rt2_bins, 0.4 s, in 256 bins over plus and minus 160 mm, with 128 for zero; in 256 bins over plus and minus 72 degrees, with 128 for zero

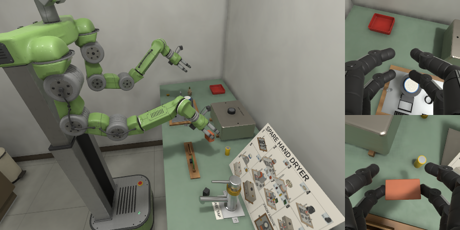R 664 -132 146, 61 8 -79, 28 -95 12, 64, tips 19 -40 146, 18 40 147, -18 32 147, -18 -31 147. L 622 366 321, 69 15 -71, 21 -98 0, 21, tips 19 18 147, 18 -18 146, -18 -18 147, -18 18 147. Base. Camera 429 -866 807, 4 82 -58, 99 -11 -8

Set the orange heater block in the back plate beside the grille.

0 128 129 128 128 128 128 125 128 128 128 128 128 128 128 128 128 128 128 128 128 130 127 128 128 128 213 128 128 128 128 128 128 128 128 128 128 128 128 125 204 134
